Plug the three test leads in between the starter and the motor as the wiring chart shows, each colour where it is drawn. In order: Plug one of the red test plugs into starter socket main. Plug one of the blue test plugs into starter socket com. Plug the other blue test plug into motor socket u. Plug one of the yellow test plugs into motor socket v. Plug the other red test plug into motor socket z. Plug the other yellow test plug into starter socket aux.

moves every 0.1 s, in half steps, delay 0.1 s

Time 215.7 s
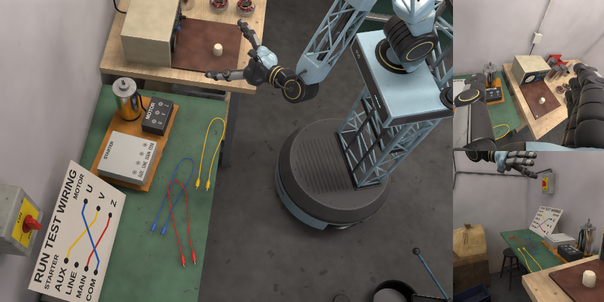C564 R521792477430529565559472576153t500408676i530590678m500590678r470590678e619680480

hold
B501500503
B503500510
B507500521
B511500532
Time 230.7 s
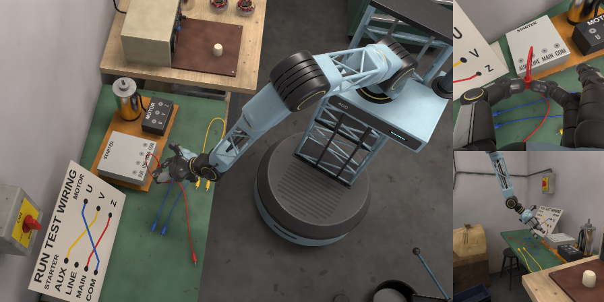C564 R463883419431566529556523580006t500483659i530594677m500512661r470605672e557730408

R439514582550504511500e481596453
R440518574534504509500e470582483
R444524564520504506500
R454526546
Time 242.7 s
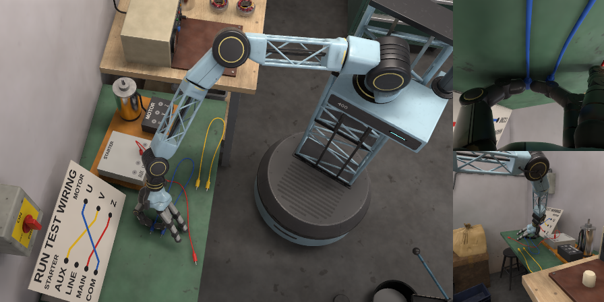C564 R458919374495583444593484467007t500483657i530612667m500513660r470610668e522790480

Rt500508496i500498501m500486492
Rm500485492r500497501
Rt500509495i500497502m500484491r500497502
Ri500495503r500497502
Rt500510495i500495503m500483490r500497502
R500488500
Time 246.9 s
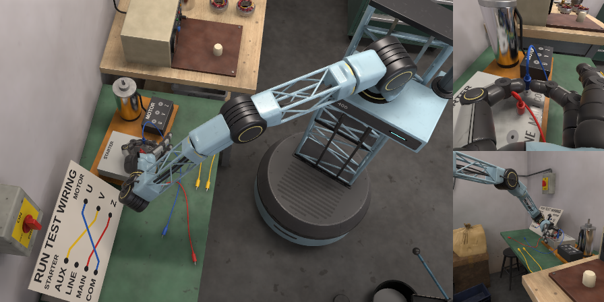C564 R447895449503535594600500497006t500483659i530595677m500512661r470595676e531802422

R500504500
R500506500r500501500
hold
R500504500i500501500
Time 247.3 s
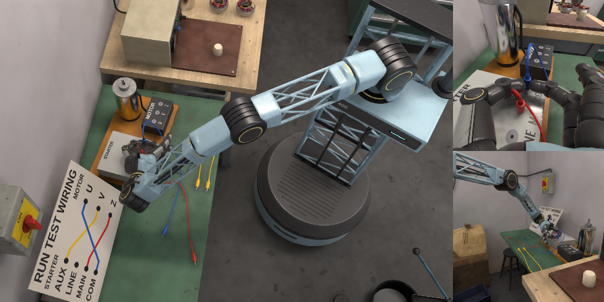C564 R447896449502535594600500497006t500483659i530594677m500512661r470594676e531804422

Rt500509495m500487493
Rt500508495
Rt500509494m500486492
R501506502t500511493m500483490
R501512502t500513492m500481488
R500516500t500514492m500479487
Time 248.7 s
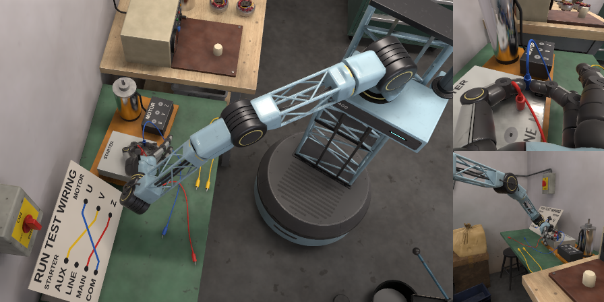C564 R447899449502535594600500498006t500483659i530595677m500512661r470595676e531808422

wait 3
R501508502
R501510502
hold
R501512502
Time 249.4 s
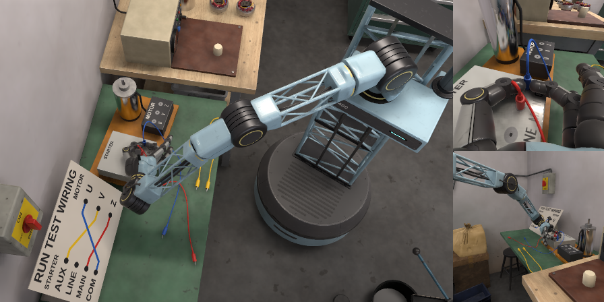C564 R447899449502535594600500498006t500483659i530595677m500512661r470595676e531808422

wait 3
R501510502t500510493i500508496m500485490r500508496
R501508502t500500496i500517491m500499496r500517491
Rt500494499i500521488m500509499r500521487
R501504502t500493499i500518488m500511500r500518488
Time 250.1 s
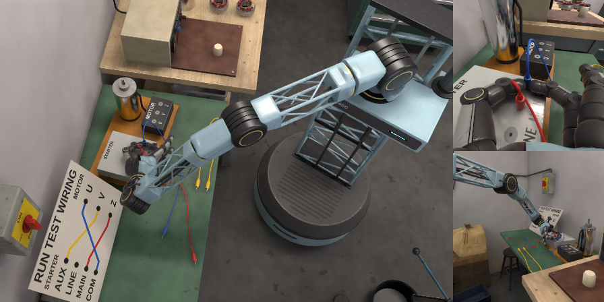C564 R447900449502535594600500498006t500483659i530602673m500512660r470602673e531808422

R500494500t500493501i500512491r500514489
R498472489t500497500m500504501r500510492
R499450477t500499500i500505496
R500422462493500500500i500505496r500502498
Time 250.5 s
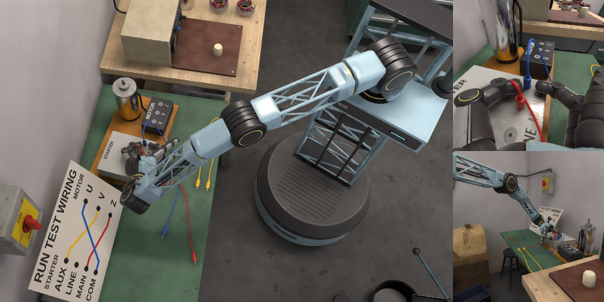C564 R447898449502535594600500498023t500476658i530620661m500522660r470622659e531807422

R503404453485500498500
R505404442472502494500
R512416433463504490500
R515432424452506493500
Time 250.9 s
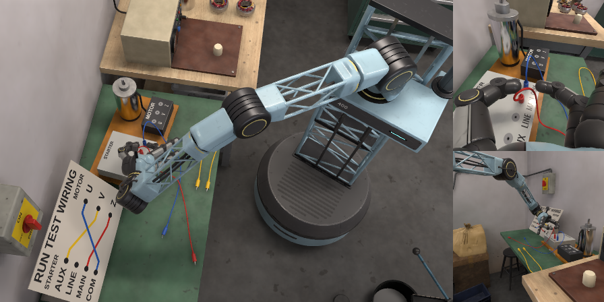C564 R448881439503545589600498498023t500476658i530624657m500522660r470624657e532786420

R523446409442508492500e499394546
R528464396436512493500e500410555
R531480392436514496500e499424562
R534492393435516499500
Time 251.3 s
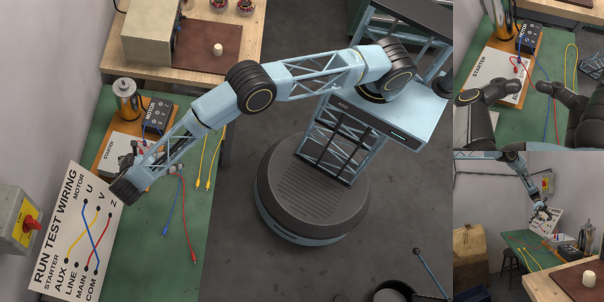C564 R453870420509574566600492496023t500476658i530625657m500522660r470624657e532763428

R535496395435516502500
R535498395436518503500
R536500394434520504500
R536514396435522506500
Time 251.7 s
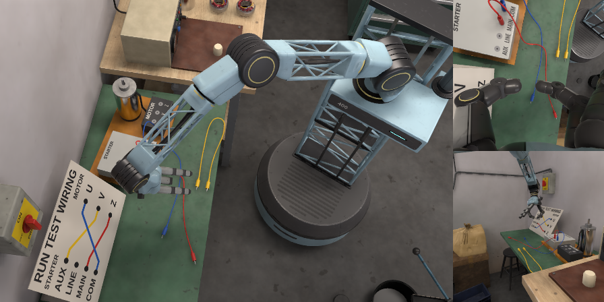C564 R460869396513595527599490490023t500476658i530625657m500522660r470624657e532750440

R533532403436524508500
R529562420437524509500
R523586443439526508500
R516602469443526508500
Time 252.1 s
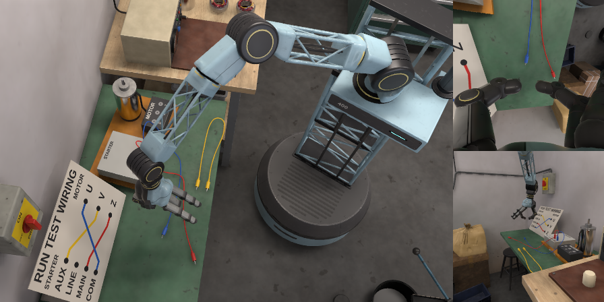C564 R467876375507598483597489478023t500476658i530625657m500522660r470624657e531746455

R507610488449524509500
R504610500460518509500
R502602503473512506500
R501586502483508504500
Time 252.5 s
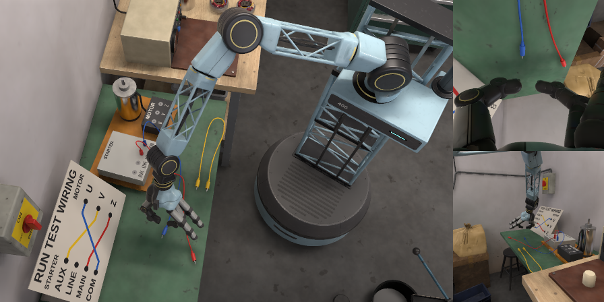C564 R469898370497587451593485467023t500476658i530625657m500522660r470624657e525763473

R499570503
R501548502
R501524502
hold
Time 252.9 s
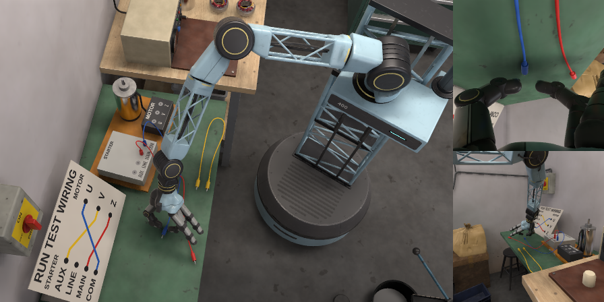C564 R469912370494584446592484466023t500476658i530625657m500522660r470624657e523777478

hold
hold
R497510502500498500500
R495520503498496501500
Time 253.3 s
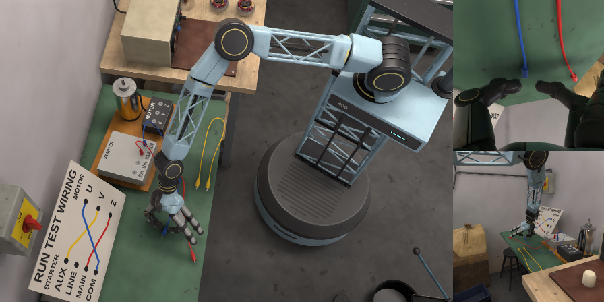C564 R469913370494584445592484465023t500476658i530625657m500522660r470624657e523778478

R495526503
R498524501
R500518500
R500516500
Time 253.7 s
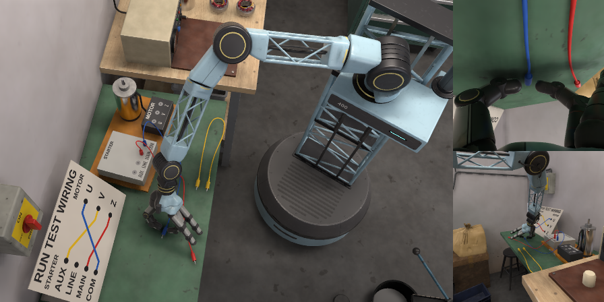C564 R468918370495583445593484467023t500476658i530625657m500522660r470624657e522783479

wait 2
R502502499
hold
Rt500501501m500498500
Rt500504501m500495500
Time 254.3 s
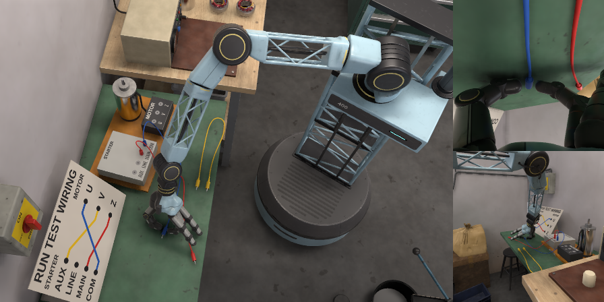C564 R468919370494583445593484467023t500476657i530625657m500522660r470624657e522785479

Rm500495500
Rt500504501m500495500
Rt500503500m500495500
Rt500503500m500495500
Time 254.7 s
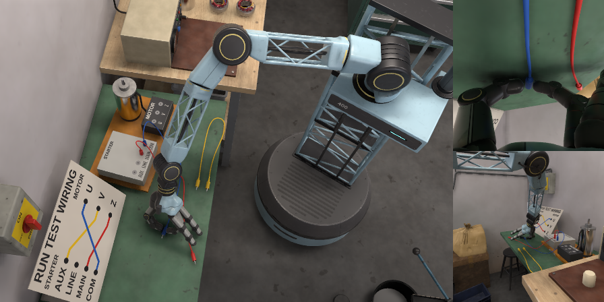C564 R468920370494583445593485467014t500480657i530625657m500517660r470624657e522785479

Rt500503500m500495500
Rt500503500m500495500
Rt500499500m500499499
Rt500501499i500497503m500495497r500497502
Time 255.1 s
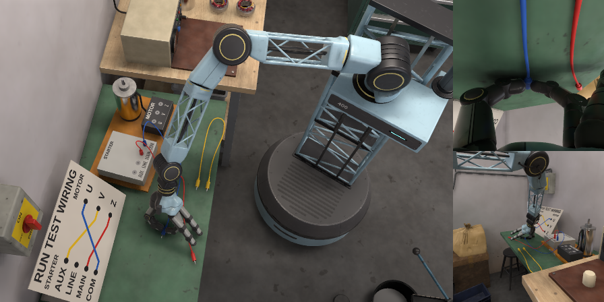C564 R468920370494583445593484467007t500483658i530625657m500513661r470624657e522785479

Rt500502498i500495504m500494496r500494505
Rt500504499i500495505m500493497
Rt500504498i500496504r500496504
Rt500505498i500494505m500492496r500495504
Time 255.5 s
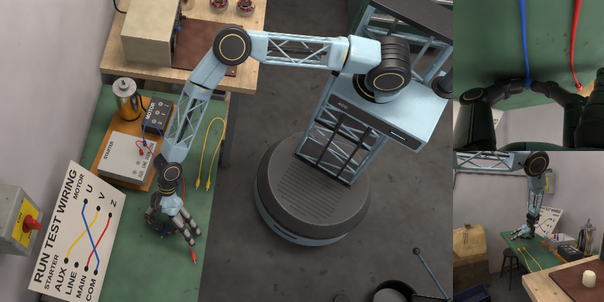C564 R468920370494583445593484467007t500483657i530620661m500513660r470620661e522785479

Ri500497503m500491496r500493505
Rm500490495
Rt500506497i500501499m500489494r500495504
Rr500496503
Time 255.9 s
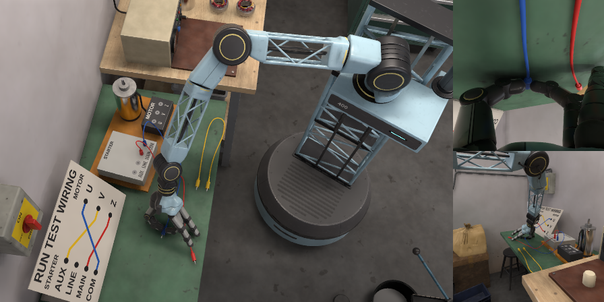C564 R468920370494583445593484467007t500483658i530616665m500513660r470613666e522785479

Rt500507496i500498501m500488493r500496503
Ri500496503m500487493
Rt500508496i500495504m500486492r500497501
Ri500494504r500498501
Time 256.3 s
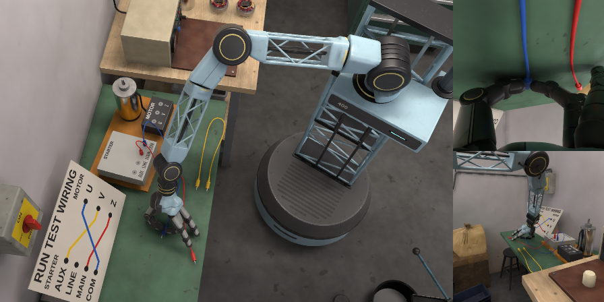C564 R468920370494583445593484467007t500483658i530614665m500512660r470609669e522785479

Rt500509495i500498502m500485491r500497502
R500498500m500484491r500497502
R500478500t500510495i500498501r500496502
R500450500i500498501m500483490r500496502
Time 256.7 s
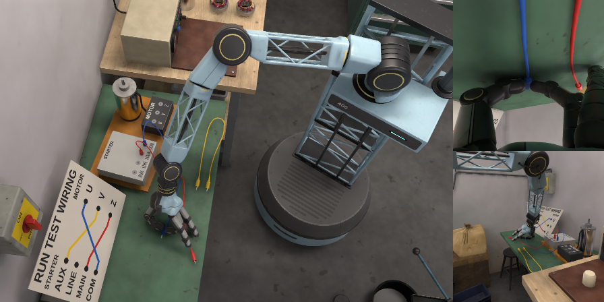C564 R468919370495583445593484467007t500483658i530611668m500512660r470606671e522785479

R499420498504496500500i500497502m500484490r500495503
R500402500509490499500t500506496i500493504m500489493r500493504
R498388504519482500500m500489494r500494503
R496382517529472501500t500508495m500487492
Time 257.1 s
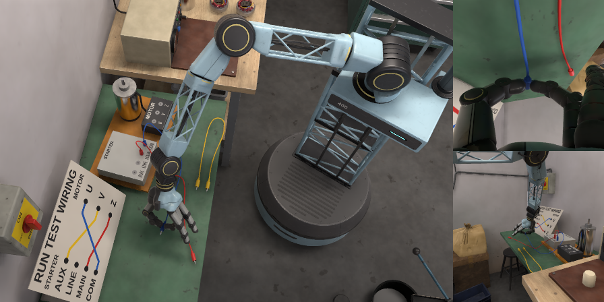C564 R468905370496585447594485469006t500483658i530607671m500512661r470600674e523772479

R493390540538464500500t500509495i500496502m500485491
R490410566545462500500t500510494i500496502m500483490r500499500
R486440592549462502500t500512493i500496502m500481488r500499500
R484468605552462503500t500513492i500497501m500480487
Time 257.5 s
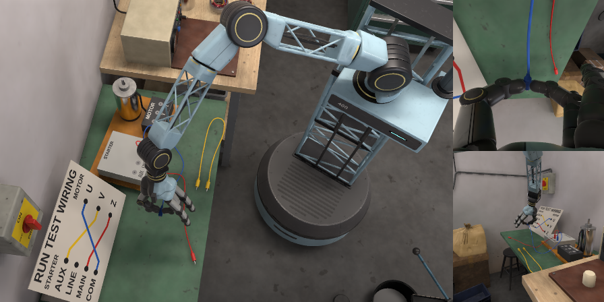C564 R466883379504595469599492489006t500483658i530600674m500512660r470596676e528751470

R484488612554464506500i500497501
R484496615555466508500i500497501
R486498616556466509500i500497501
R489500616558468513500
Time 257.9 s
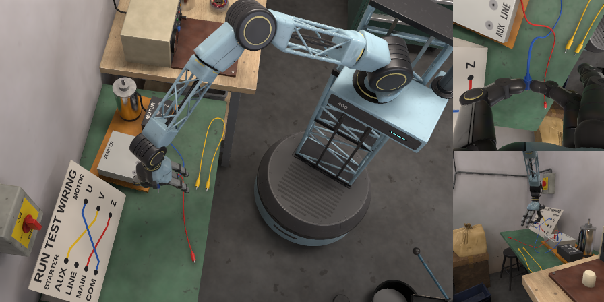C564 R463879403503600506599496513006t500483658i530596676m500512660r470595676e532743461

R489502616556470517500
R488502615555470519500
R488502619555470522500
R488502619554472525500
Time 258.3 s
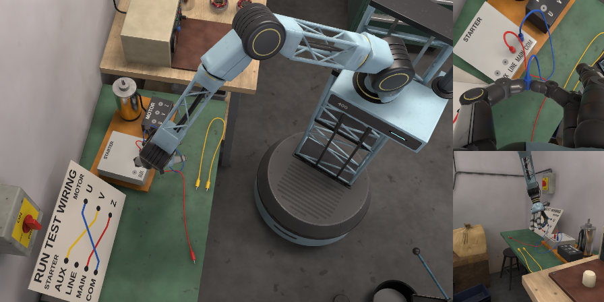C564 R460879429487590541594498534006t500483658i530594676m500512660r470595676e536737450

R490504618553472528500e516504428
R490506618550472530500e510518434
R489512616542474528500e503528446
R490520611534480523500e492540462
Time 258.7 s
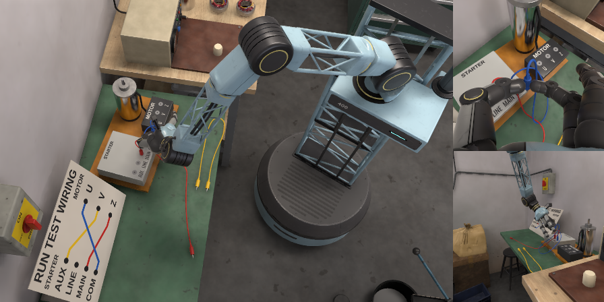C564 R457879454461566565586500552006t500483658i530594676m500512660r470595676e539737437

R492532595522486516500
R494546573514492510500
R496552543508496505500
R500548519
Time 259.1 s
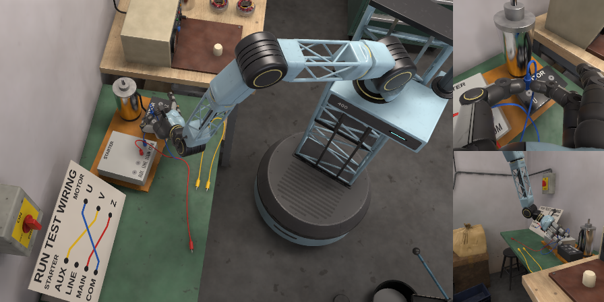C564 R454885474447549569580500561006t500483658i530594676m500512660r470595676e536746433

R500530504
Rt500513493m500480488r500499501
Rt500509495i500498501m500485492r500498501
Rt500507496m500489494
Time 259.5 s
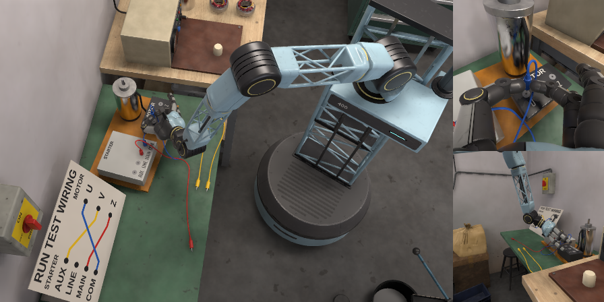C564 R454892477446548570579500561006t500483658i530594676m500512660r470595676e534752432

Ri500499500r500499500
Ri500501500m500489494
R501500502501500502500r500501500
R502504499505500504500
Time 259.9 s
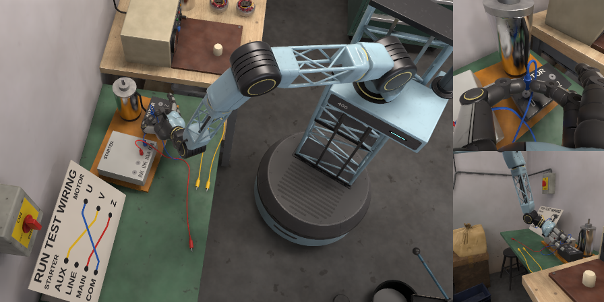C564 R454892477446548570579500561006t500483659i530593677m500512661r470593677e534752432

R502506496509500506500
R501508494510498508500e496528483
R502510496512498507500
R502510496512500507500t500508495m500488493
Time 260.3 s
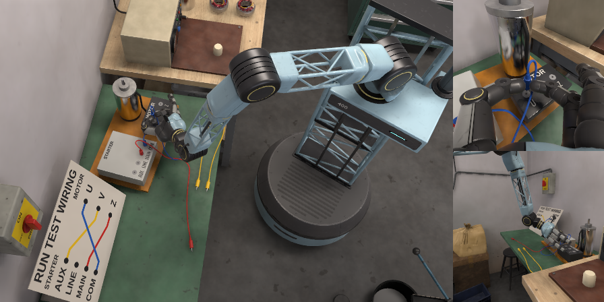C564 R454893476444542572579500561006t500483659i530594677m500512661r470594677e534756429

R503510493510500508500t500507496m500489494
R502508496506500506500t500509495m500487492r500500499
R500508500t500510494m500485491
R499508503t500511494m500483490
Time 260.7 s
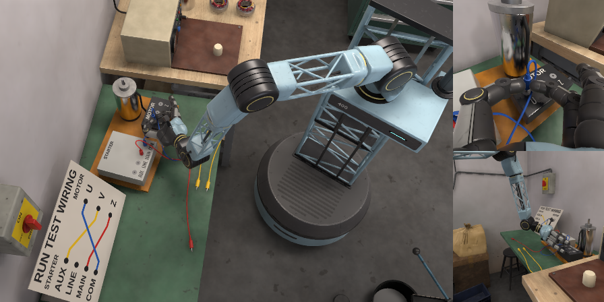C564 R455895476442535574579500562006t500483659i530594677m500512661r470594677e534762425

R500508500t500513492m500481488r500501500
R502506499t500514492m500479487
R502506499t500514491m500478486
hold
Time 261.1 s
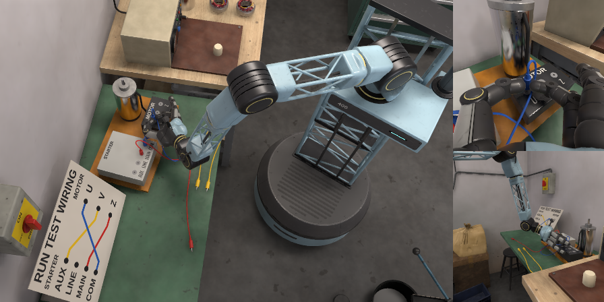C564 R455896476442535574579500562006t500483659i530594677m500512661r470595676e533763425

Rt500515491
R501500502502500499500
hold
R500502500
R500508500
R501514502
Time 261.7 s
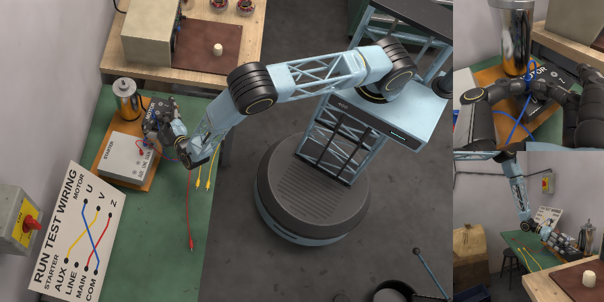C564 R455897476442535574579500562006t500483659i530594677m500512661r470595676e533764424

R501516502
R500512500
R500514500
R501516502
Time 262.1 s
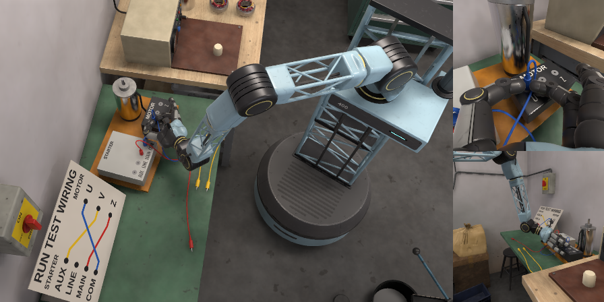C564 R455898476442534574579500561006t500483659i530594677m500512661r470595676e533766424

R501512502
hold
R501508502
hold
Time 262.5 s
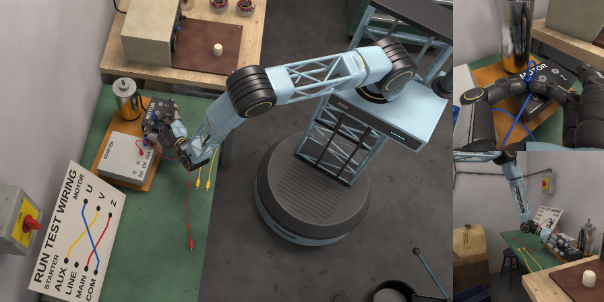C564 R455899475442534574579500562006t500483659i530594677m500512661r470595676e533767424

hold
R499510503
hold
hold
R501512502
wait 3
R499510503t500513492i500503498m500480487r500503499
R499508503t500505496i500515492m500492493r500514492
Rt500496500i500521488m500505498r500521488
R501506502t500493501i500521487m500510500r500521487
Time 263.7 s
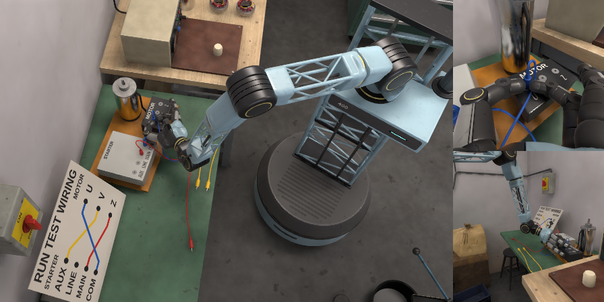C564 R455899476442534574579500562006t500483659i530599674m500512661r470599674e533767424

R500500500t500493501i500516489m500512501r500517487
R501492497t500494499i500511491m500510501r500510491
R507476488t500495499m500507501r500505496
R516456478498500501500t500497498r500503497
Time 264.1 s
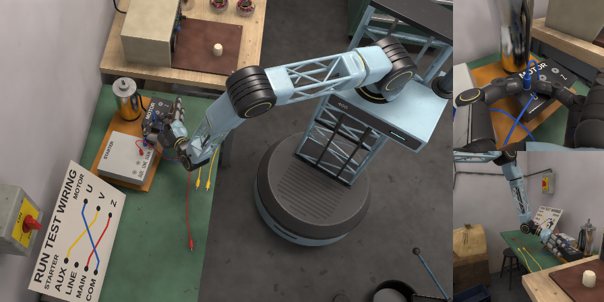C564 R455900476442534574579499562023t500476659i530622660m500522660r470620661e533767424

R529432460490502499500m500499500r500505496e532418479
R537420450481504496500m500497500e541390493
R541428445468506494500e541376519
R540444448460508493500t500501501m500498500e536380546
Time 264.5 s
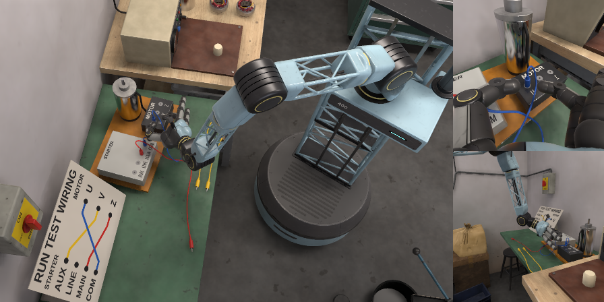C564 R460887468443540572579503561027t500474657i530623659m500524660r470624657e539752421

R540456448451510491500t500502501
R545466440445512488500
R551474434441514486500
R553484430440516484500
